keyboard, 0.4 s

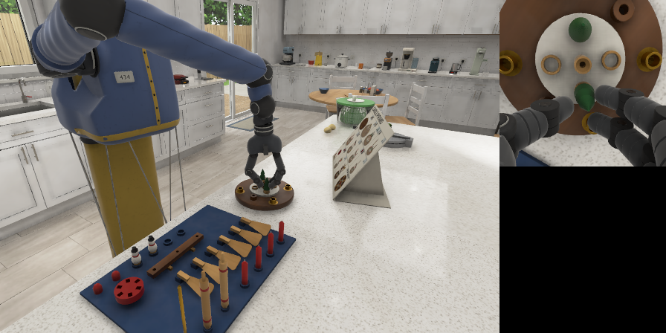R 58 451 863, 7 100 3, 100 -7 4, 17, tips 0 -21 176, 15 21 178, -15 16 177. Base. Camera 530, 0 42 91, 100 0 0

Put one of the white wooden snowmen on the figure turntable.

> a2 r27 s1 z2 index 0 1 0
